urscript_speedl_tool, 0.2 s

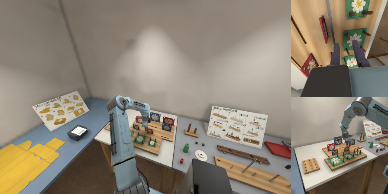R 10 700 650, 10 97 -22, -21 -20 -96, 30. Base. Camera 818, 0 50 87, 100 0 0

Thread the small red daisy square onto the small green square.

speedl(in_tool([0.085, -0.109, 0.010, 0.54, -0.46, 0.44]), a=5)
rq_move(149)
set_base([0.000, 0.000, 0.00])
